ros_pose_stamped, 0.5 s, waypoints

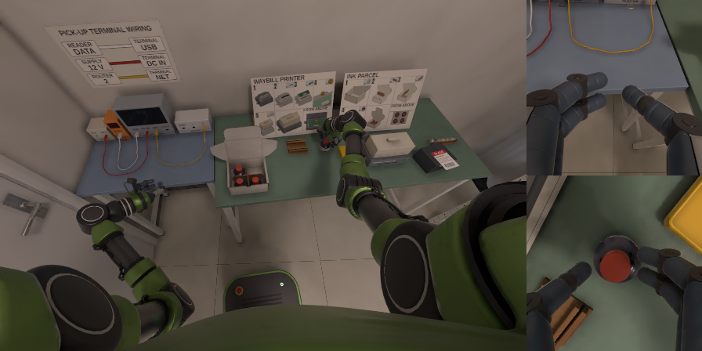R 733 -421 64, 19 -13 -97, -75 -66 -6, 44, tips 0 -31 146, 12 30 146, -12 30 147. L 535 362 148, 82 -12 -56, -14 -99 0, 14, tips 0 16 145, 12 -15 147, -12 -15 146. Base. Camera 101 -9 852, 51 -7 -86, -13 -99 0
right_pose: {position: {x: 0.7330, y: -0.4209, z: 0.0645}, orientation: {x: 0.903, y: -0.413, z: 0.117, w: 0.020}}
right_gripper: {position: 0.0442}
right_thumb: {thumb_x: 0.0000, thumb_y: -0.0313, thumb_z: 0.1455}
right_index: {index_x: 0.0115, index_y: 0.0301, index_z: 0.1463}
right_middle: {middle_x: -0.0115, middle_y: 0.0301, middle_z: 0.1466}
left_pose: {position: {x: 0.5347, y: 0.3623, z: 0.1478}, orientation: {x: 0.881, y: -0.064, z: 0.467, w: 0.032}}
left_gripper: {position: 0.0142}
left_thumb: {thumb_x: 0.0000, thumb_y: 0.0165, thumb_z: 0.1451}
left_index: {index_x: 0.0115, index_y: -0.0150, index_z: 0.1466}
left_middle: {middle_x: -0.0115, middle_y: -0.0146, middle_z: 0.1464}
base: {forward: 0.0000, left: 0.0000, turn_left: 0.000}

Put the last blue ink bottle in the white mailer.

right_pose: {position: {x: 0.7335, y: -0.4210, z: 0.0646}, orientation: {x: 0.903, y: -0.413, z: 0.116, w: 0.020}}
right_gripper: {position: 0.0078}
right_thumb: {thumb_x: 0.0000, thumb_y: -0.0144, thumb_z: 0.1433}
right_index: {index_x: 0.0115, index_y: 0.0166, index_z: 0.1451}
right_middle: {middle_x: -0.0115, middle_y: 0.0157, middle_z: 0.1450}
left_pose: {position: {x: 0.5350, y: 0.3621, z: 0.1476}, orientation: {x: 0.881, y: -0.064, z: 0.467, w: 0.033}}
left_gripper: {position: 0.0138}
left_thumb: {thumb_x: 0.0000, thumb_y: 0.0168, thumb_z: 0.1451}
left_index: {index_x: 0.0115, index_y: -0.0144, index_z: 0.1465}
left_middle: {middle_x: -0.0115, middle_y: -0.0145, middle_z: 0.1464}
